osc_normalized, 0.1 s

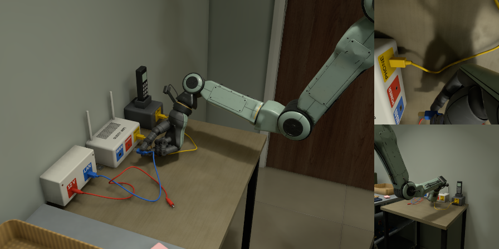R 679 116 846, 51 84 -21, -26 -8 -96, 0, tips 13 45 148, 22 69 151, 8 54 75, -13 51 67. Base. Camera 133 1035 1608, 34 -78 -53, -92 -40 0

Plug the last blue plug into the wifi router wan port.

[0.027, 0.025, -0.021, 0.049, 0.039, -0.034, 1.00, 0.000, 0.000, 0.000, 0.000, 0.000, 0.000, 0.000, 0.000, 0.000, 0.000, 0.000, 0.000, 0.000, 0.000, 0.000]
